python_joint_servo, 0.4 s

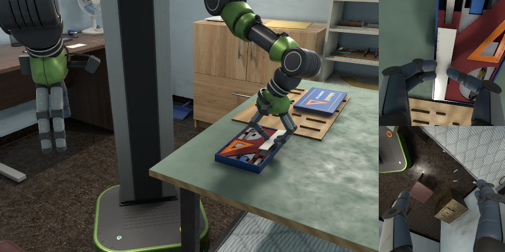R joints -4 54 21 3 -115 4, 658 -176 978, 0 0 -100, 100 0 0, 126, tips 0 -75 146, 12 74 147, -12 74 147. L joints 23 11 63 17 -104 24, 450 339 791, 10 3 -99, -67 -74 -9, 16, tips 0 16 129, 12 -16 131, -12 -17 131. Torso joints 774. Base. Camera 1288 -44 1247, -90 16 -41, 18 98 -1
right.servo_j([-0.068, 0.947, 0.362, 0.048, -2.006, 0.072])
right.gripper.move(0.126)
right.move_thumb(0.000, -0.075, 0.146)
right.move_index(0.012, 0.074, 0.147)
right.move_middle(-0.012, 0.074, 0.147)
left.servo_j([0.393, 0.188, 1.093, 0.293, -1.815, 0.413])
left.gripper.move(0.016)
left.move_thumb(0.000, 0.016, 0.129)
left.move_index(0.012, -0.016, 0.131)
left.move_middle(-0.012, -0.017, 0.131)
torso.move(0.774)
base.move(0.000, 0.000, 0.000)

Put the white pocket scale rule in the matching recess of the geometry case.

left.servo_j([0.394, 0.200, 1.052, 0.291, -1.788, 0.403])
left.gripper.move(0.001)
left.move_thumb(0.000, 0.012, 0.127)
left.move_index(0.012, -0.012, 0.129)
left.move_middle(-0.012, -0.013, 0.129)
